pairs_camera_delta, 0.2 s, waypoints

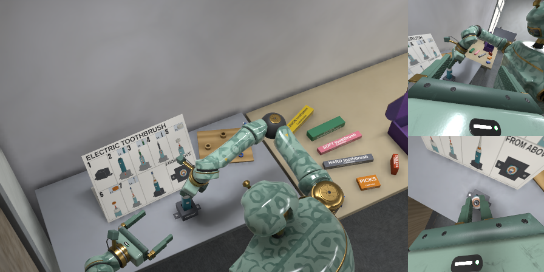R -68 194 1890, -38 42 83, 42 -72 55, 17. L -146 269 1575, 70 -52 49, 72 52 -47, 110. Base. Camera 1729, -2 -63 -77

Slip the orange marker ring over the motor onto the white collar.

R: position x=+0 y=+1 z=+0 rotation rx=+0.0 ry=+0.0 rz=+0.0 grip=+21 | L: position x=+0 y=+0 z=+0 | base forward=+0 left=+0 turn_left=+0.0
